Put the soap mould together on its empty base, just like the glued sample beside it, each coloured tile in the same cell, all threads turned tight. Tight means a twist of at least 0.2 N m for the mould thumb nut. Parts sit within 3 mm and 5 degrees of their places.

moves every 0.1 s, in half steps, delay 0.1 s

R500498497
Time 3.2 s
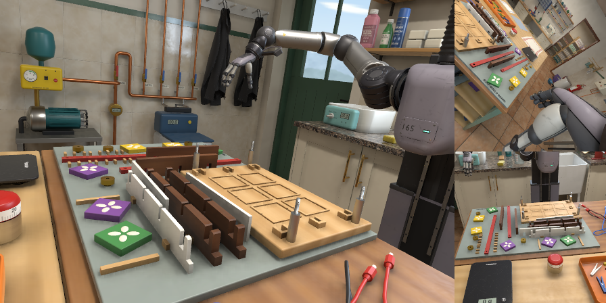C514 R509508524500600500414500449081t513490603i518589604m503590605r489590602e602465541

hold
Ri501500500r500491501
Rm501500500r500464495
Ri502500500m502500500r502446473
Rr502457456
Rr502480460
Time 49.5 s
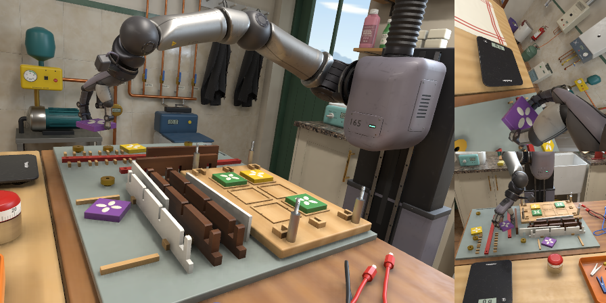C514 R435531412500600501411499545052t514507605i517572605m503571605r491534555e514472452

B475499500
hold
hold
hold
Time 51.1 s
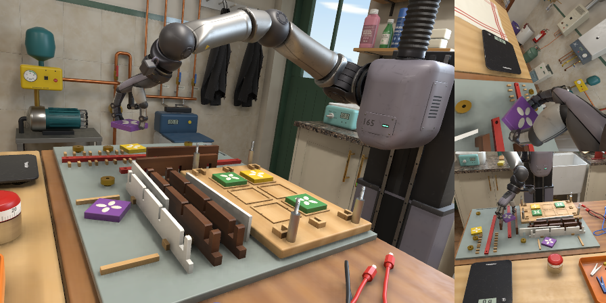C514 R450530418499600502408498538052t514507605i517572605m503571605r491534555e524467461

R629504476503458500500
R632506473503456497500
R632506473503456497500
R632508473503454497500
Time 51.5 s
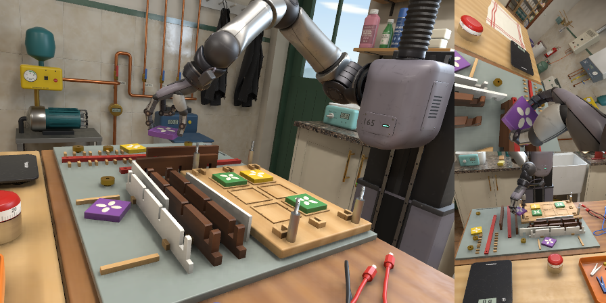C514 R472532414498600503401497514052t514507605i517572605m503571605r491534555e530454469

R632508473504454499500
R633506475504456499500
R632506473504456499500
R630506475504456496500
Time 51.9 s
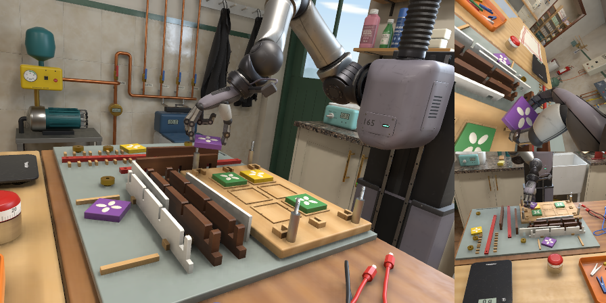C514 R495533410497600505401498485052t514507605i517572605m503571605r491534555e536447472

R629508473504456496500
R627512475504456496500
R622522477503458497500
R599546481503466497500
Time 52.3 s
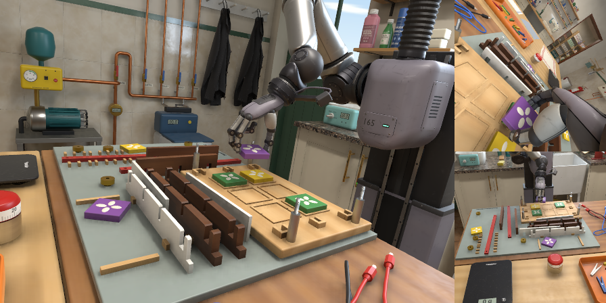C514 R518535405497600507409500459052t514507605i517572605m503571605r491534555e541442470

R569570487503476497500
R537574491
R517560495
R504534499
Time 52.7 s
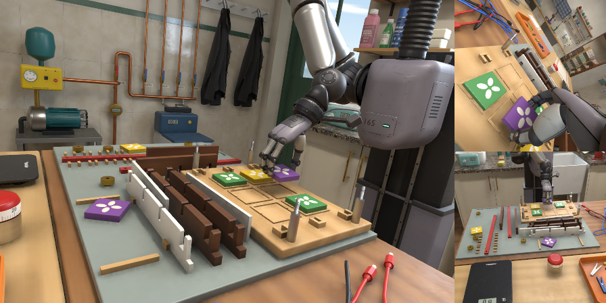C514 R532545403497600508417502444052t514507605i517572605m503571605r491534555e540445462

R501514501
hold
hold
hold
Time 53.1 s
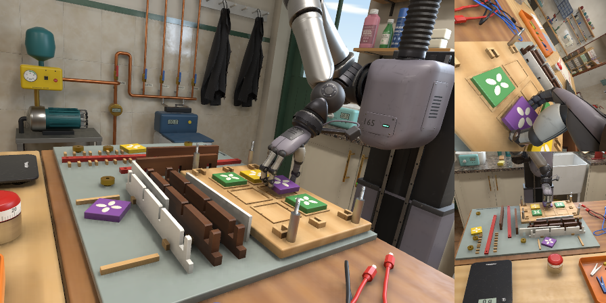C514 R533550403497600508417502444052t514507605i517572605m503571605r491534555e539447459

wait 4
R499500499
hold
hold
hold
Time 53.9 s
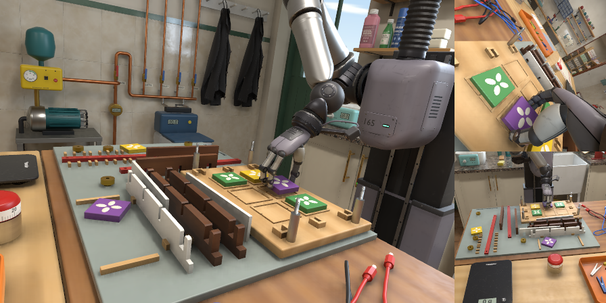C514 R533550403497600508417502444052t514507605i517572605m503571605r491534555e539448459

R500504500499498499500
R497508497497498497500
R496508496
R497504494
R500502497493500498500
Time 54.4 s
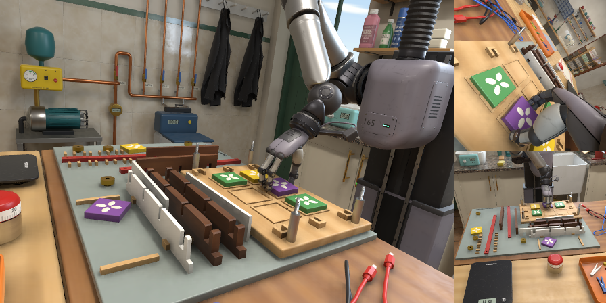C514 R532551402498600507418503443052t514507605i517572605m503571605r491534555e538449459

R501504501487500498500
R501504504486500496500
R501504504489500497500
hold
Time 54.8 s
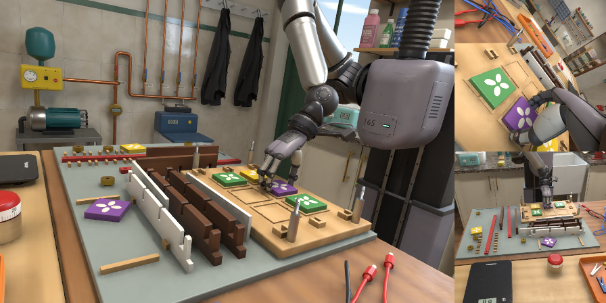C514 R532552402500600501418501443052t514507605i517571605m503571605r491534555e535450461

hold
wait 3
Rt499501500i501500500m500500501
R501498499t500499500i500499500m500499500
R501484499t500499500i500501500m500502500
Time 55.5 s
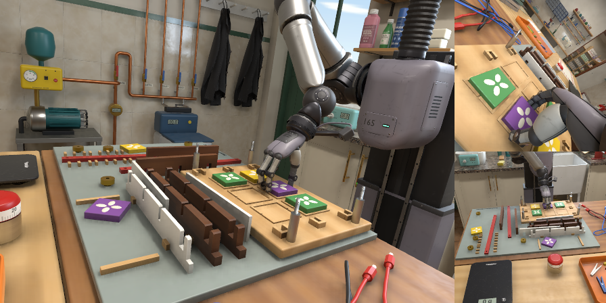C514 R532552402501600498418500443053t514506605i517572605m503572605r491534555e534451463

R501466499t500498500i499503500m500503500
R503438500t500497500i499504500m500504500
R498418504500502500500t500495500i500505500m500506500
R481410515500510500500t499496500i502504500m501505500
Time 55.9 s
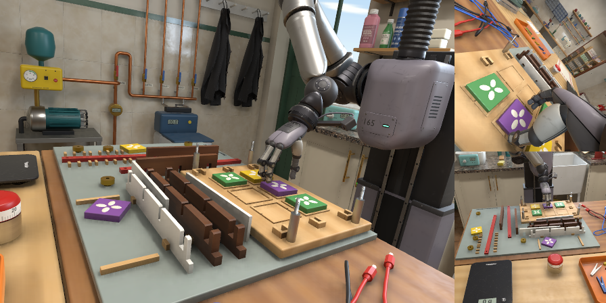C514 R532545403501600498418500443059t514503605i516575605m503575605r491534555e537447465

R459418526500518500500t499497500i503503500
R431444543501530501500m502501500
R410470556503538500500
R402490564503544500500
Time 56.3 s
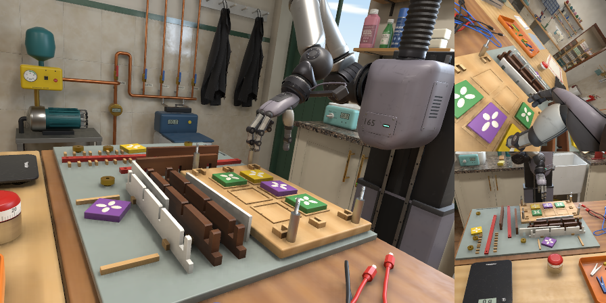C514 R523532408500600498411500454067t513500605i519579605m505579605r491534555e543440476

R399498567503544500500
R399500567501544501500
R397498568501544501500
R397498568501546501500
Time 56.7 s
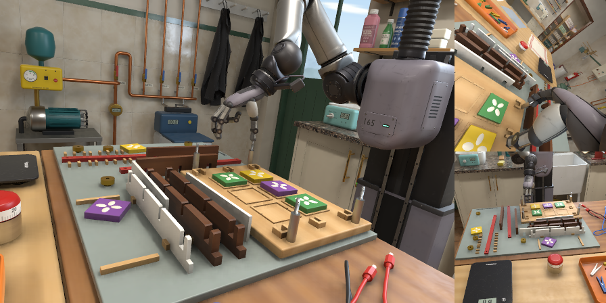C514 R505531420500600499402500480067t513500605i519579605m505579605r491534555e541441483

R397498568501546501500
R399500567501546501500
R399498567501544501500
R400498565501544501500
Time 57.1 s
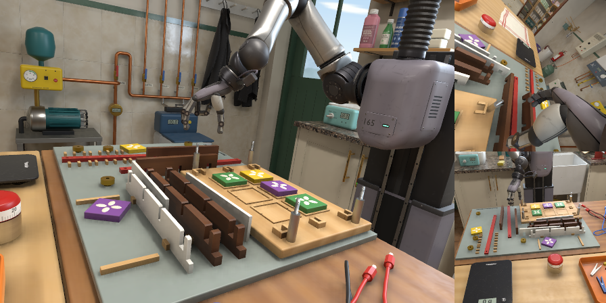C514 R486531432500600500400500509067t513500605i519579605m505579605r491534555e538444486

R399498567503544503500
R399498567503544503500
R397498565503544503500
R399498567501544501500
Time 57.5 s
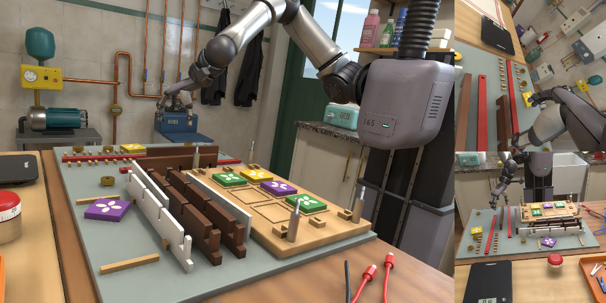C514 R467531444500600500407500536067t513500605i519579605m505579605r491534555e533449486

R400500565501546501500
R400502565500544503500
R403508563501542504500
R419532554503536503500
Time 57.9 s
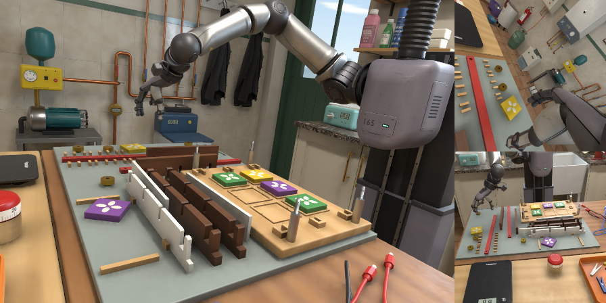C514 R448532456500600501420499560067t513500605i519579605m505579605r491534555e526458483

R441558539501528501500
R468582521
R487590509500506503500
R499576501
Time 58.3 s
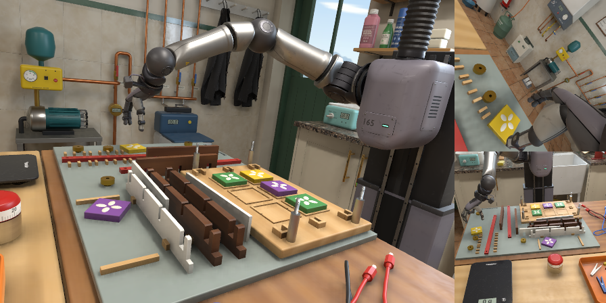C514 R437543463500600502431499572067t513500605i519579605m505579605r491534555e519471478

R501556499
R501530499
hold
hold
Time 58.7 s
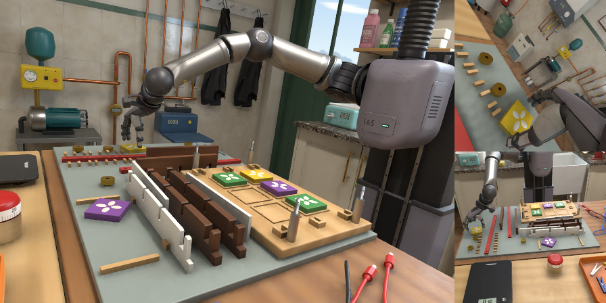C514 R437553463499600502431498572067t513500605i519579605m505579605r491534555e517478476

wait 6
R504496499
hold
hold
hold
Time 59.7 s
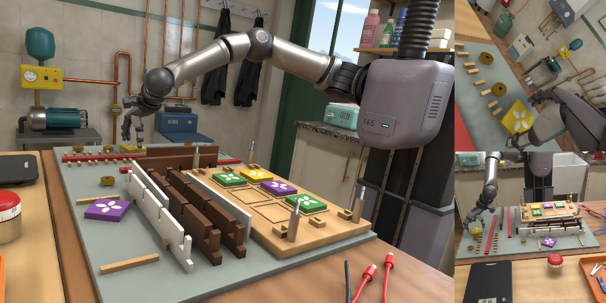C514 R437553463499600501431498572067t513500605i519579605m505579605r491534555e517478476

R503504500
R506512500
R506518500
R506518500
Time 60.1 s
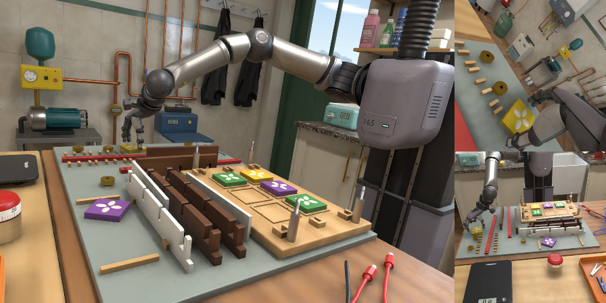C514 R438554463499600501431498572067t513500605i519579605m505579605r491534555e517478476

R504512502
hold
hold
hold
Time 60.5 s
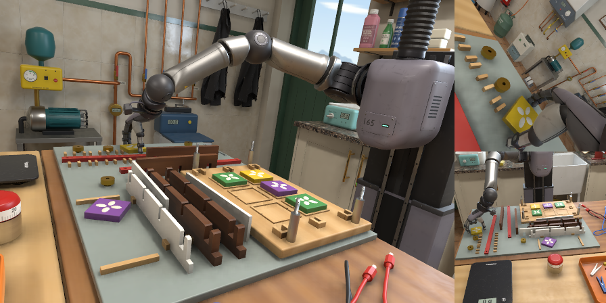C514 R438557463499600501431498572067t513500605i519579605m505579605r491534555e517479476

Rt500505500i498494500m498494500
Rt501509500i498493500m498493500
hold
hold
Rt500504499
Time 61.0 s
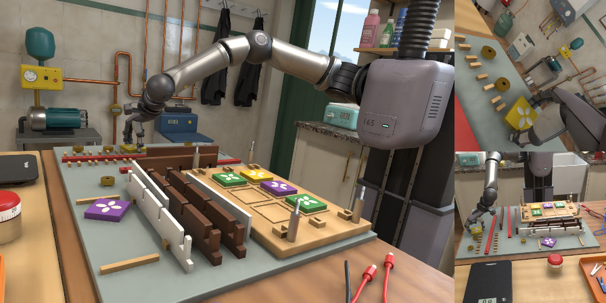C514 R438557463499600501431498572054t514506605i517573605m504573605r491534555e517479476

Rt500505499i500498500m500498500
Ri501497500m500497500
Ri501496501m500496501
Ri501495501m499495501
Ri500494501
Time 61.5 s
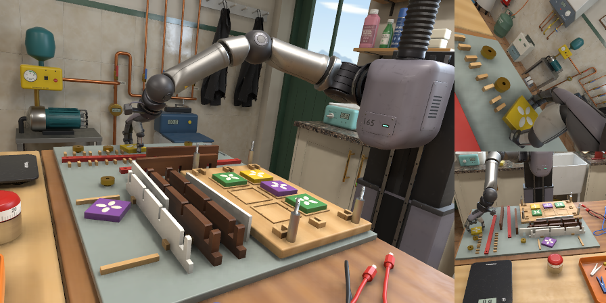C514 R438557463499600502431498572053t514507604i518572606m503572606r491534555e517479476

hold
hold
R503482497
R503462497
R503432500
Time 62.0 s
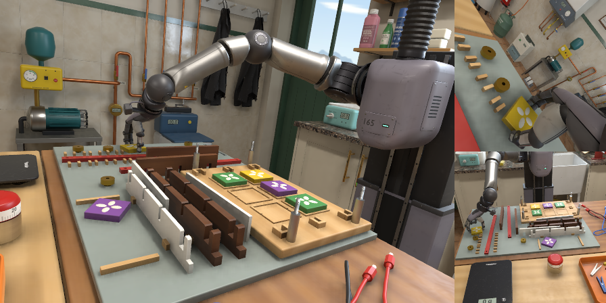C514 R438556463499600502431498572053t514506604i518571606m503571606r491534555e517479476

R504410499
R509398495500498500500
R518398484501494499500e524440508
R540418461501482499500
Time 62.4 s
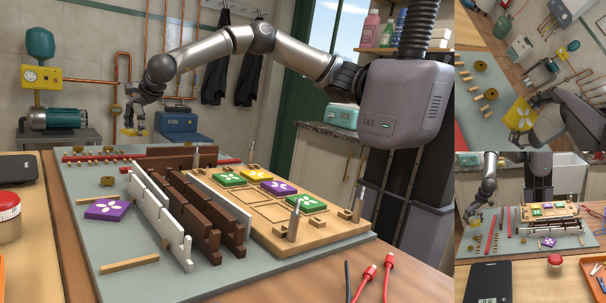C514 R438542463499600501431498572053t514506604i518571606m503571606r491534555e519471478

R564444437501472499500
R582472421503464500500
R590486414503462500500
R593494412503460500500
